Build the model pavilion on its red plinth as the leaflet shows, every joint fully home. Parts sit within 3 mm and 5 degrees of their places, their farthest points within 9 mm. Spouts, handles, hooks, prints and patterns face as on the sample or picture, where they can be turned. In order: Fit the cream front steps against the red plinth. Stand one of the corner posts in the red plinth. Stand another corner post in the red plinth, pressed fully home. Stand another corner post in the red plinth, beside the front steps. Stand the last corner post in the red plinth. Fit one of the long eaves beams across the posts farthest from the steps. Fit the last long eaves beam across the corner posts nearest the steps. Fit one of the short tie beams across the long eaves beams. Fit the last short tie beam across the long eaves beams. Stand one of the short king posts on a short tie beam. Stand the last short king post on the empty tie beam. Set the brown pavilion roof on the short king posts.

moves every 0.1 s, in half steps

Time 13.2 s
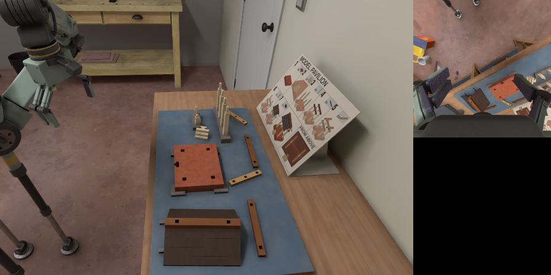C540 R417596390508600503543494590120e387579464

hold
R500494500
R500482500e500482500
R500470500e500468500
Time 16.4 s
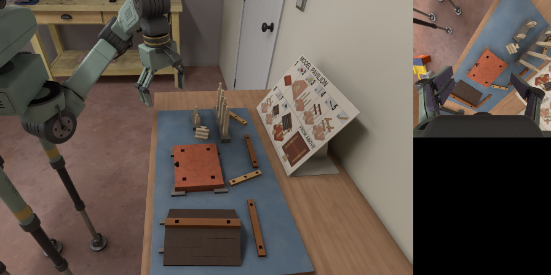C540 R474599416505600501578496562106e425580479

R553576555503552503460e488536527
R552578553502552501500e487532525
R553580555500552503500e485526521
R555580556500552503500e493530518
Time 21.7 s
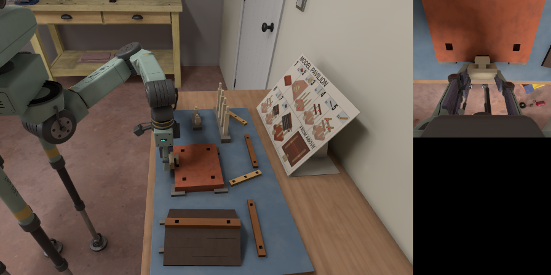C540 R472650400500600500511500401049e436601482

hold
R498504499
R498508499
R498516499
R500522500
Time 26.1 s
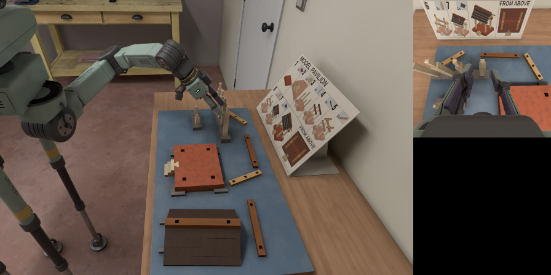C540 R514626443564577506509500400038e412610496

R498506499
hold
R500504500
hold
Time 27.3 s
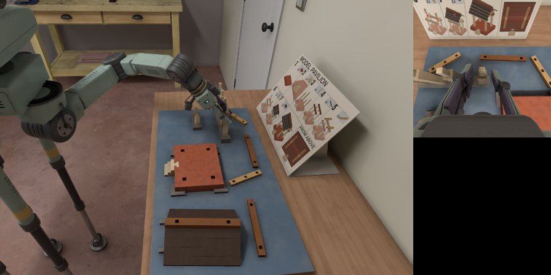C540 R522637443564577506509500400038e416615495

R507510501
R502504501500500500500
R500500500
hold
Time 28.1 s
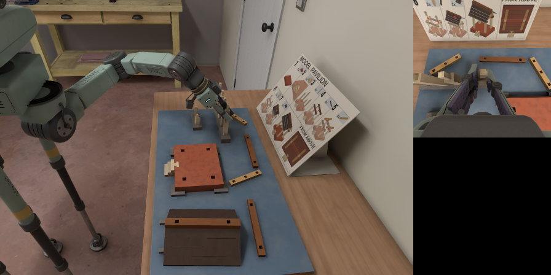C540 R523634443564577505509500400015e417615495

R497446487
R490460458
R486482429
R480496408500498500500e542478478
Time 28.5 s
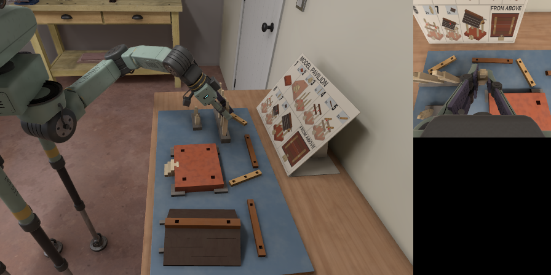C540 R520627433564576506509500400015e420608492

R478500398e550476471
R476500394e556472464
R478500396e559470458
R478500396500500500500e561470452
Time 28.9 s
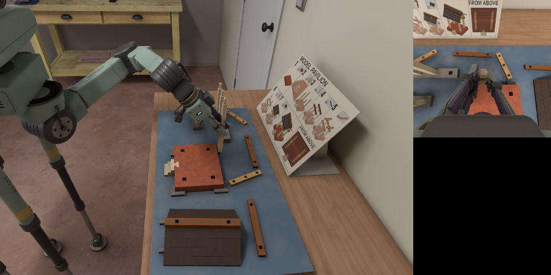C540 R515627410564577506510500400015e432602485

R478500398e560470446
R477500400500498500500e561468439
R479502412e553474443
R486504439
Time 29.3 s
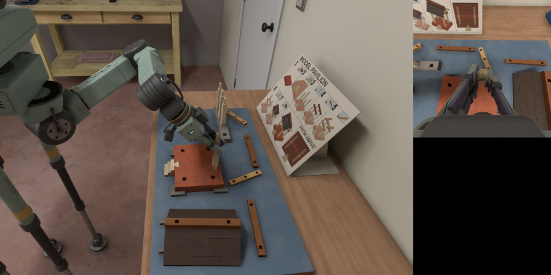C540 R511627390564576507511500401015e444595473

R493506468
R499506489
R500506497
R500506500
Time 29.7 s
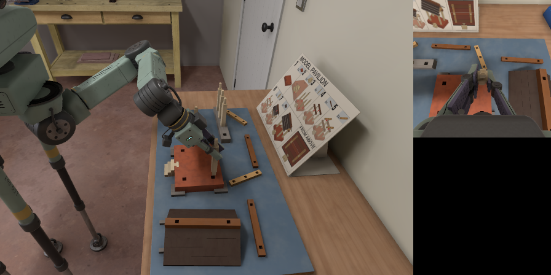C540 R510628388564577507511500401015e447595470

hold
R502504501
hold
hold
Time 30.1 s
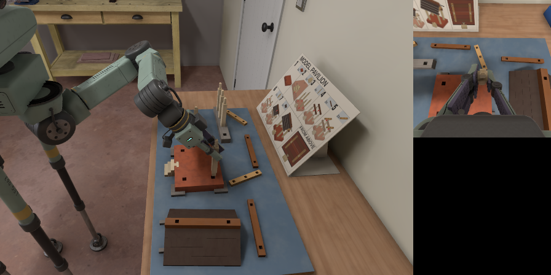C540 R510629388564577507511500401015e447595470

hold
R497506500
R497514500497502500500
R498516499
R500514500500500500500
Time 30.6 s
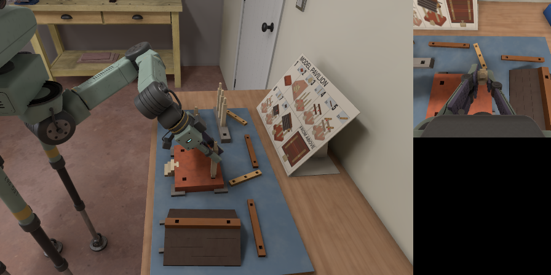C540 R510631388564577505510499401015e447597471

R500520500
R500530500
R502542501500500503500
R504550501499500507500
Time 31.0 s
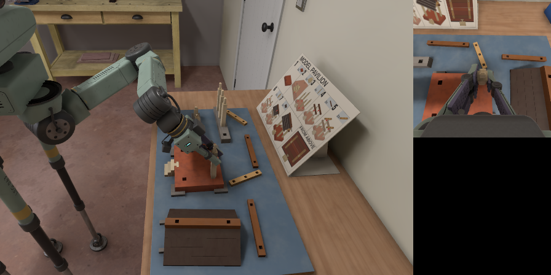C540 R510634388565576506510499401015e447598471

R504546501
R503536500
R503538500
hold
R503538503499500507500
hold
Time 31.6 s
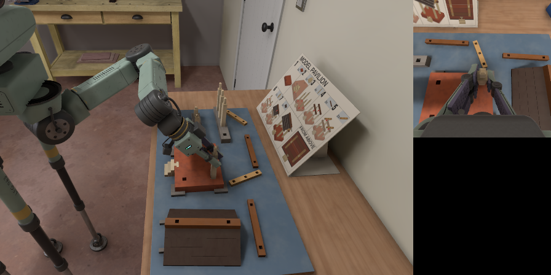C540 R510636388565576506510499401015e447598471

R502534501
R500520500500500503500
R500504500500500500512
R499500502
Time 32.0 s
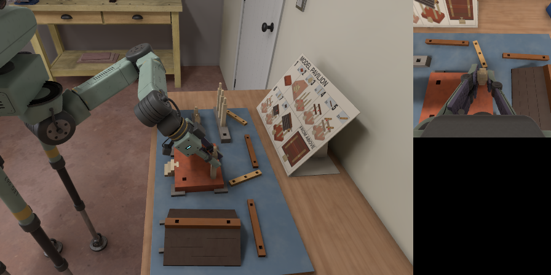C540 R510636388565576506510499401018e447598471

R500498500
R500496500
hold
hold
hold
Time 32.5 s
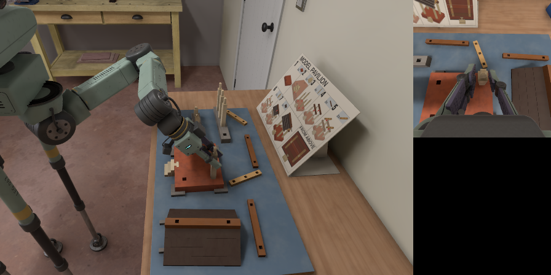C540 R510636388565576506510499401027e447598471

hold
hold
R500490500e501500498
R500474500e501498498
R502448501
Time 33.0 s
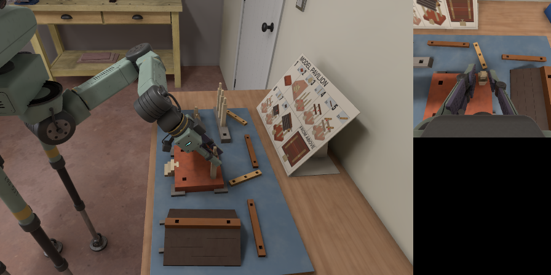C540 R510632388564576506510499401027e447598471

R504426508
R514420530500498500500
R525430555500496500511
R527452580
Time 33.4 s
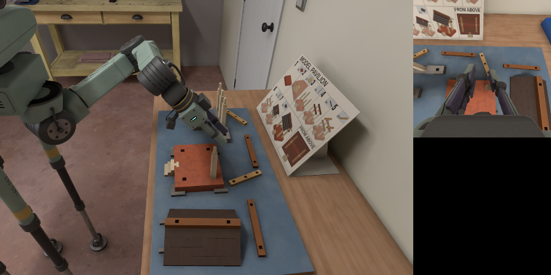C540 R513616396564576507512499401030e443592472

R524474596502496501500e456518547
R515492604500494500500
R505500603501494498500
R495504606501494498500
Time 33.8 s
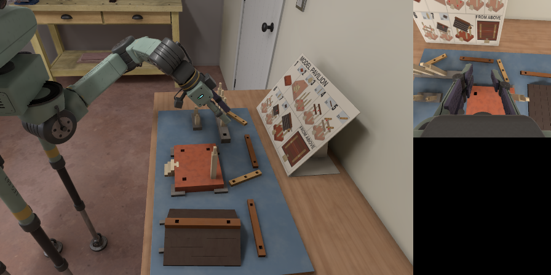C540 R516614418564576509515499401038e432596483

R490508603502494501500
R488518605e437540544
R488528602500496500500
R488536599500494500500
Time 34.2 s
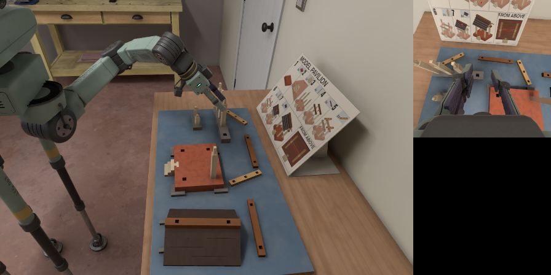C540 R514619440563577511519499402038e419604492

R489540595502494501500
R494538579
R497534560500496500500
R500520531
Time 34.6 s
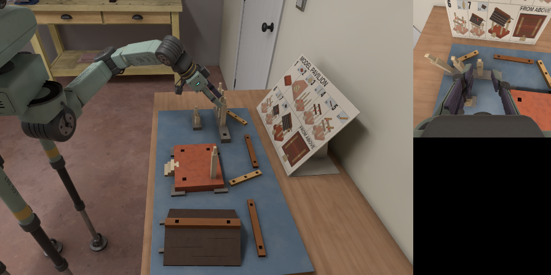C540 R512626455563577513522499402038e408612497

R499510510
R500506500
R501506498
hold
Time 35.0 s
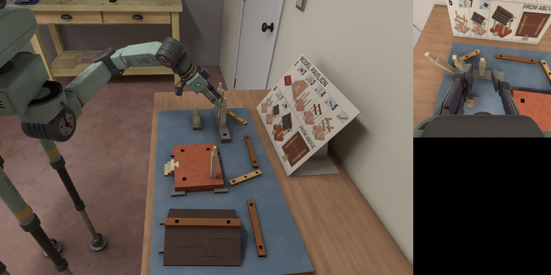C540 R513627455563577514522499402038e407613498

hold
R500500500
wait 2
R513518503
R526536506503500500500e518524497
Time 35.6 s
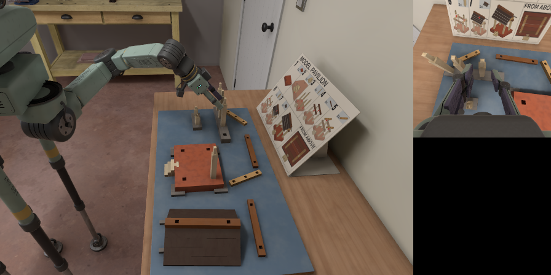C540 R514630456563577514522500402038e407614498

R535544508e521528497
R533540507e519520495
R523528506
R513518503500500500462
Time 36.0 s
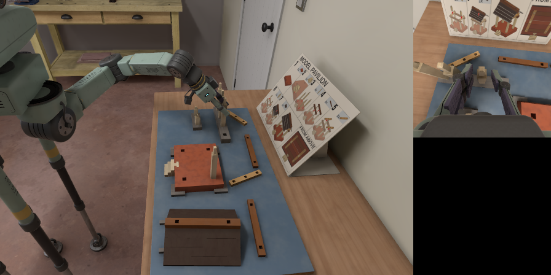C540 R520637457563577514522501402038e411618497

R506508502
R504504501
hold
hold
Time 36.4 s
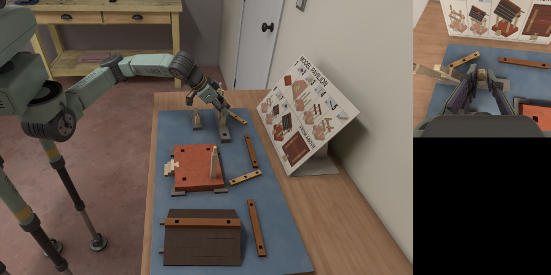C540 R521638457563577515522501402016e412619497

hold
hold
hold
hold
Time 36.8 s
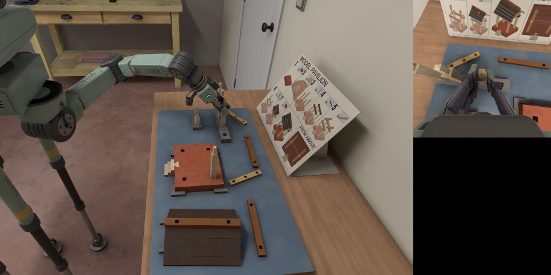C540 R521638457563576515522501402015e412619497

R498486499
R498470499
R495452488
R489444473500502500500
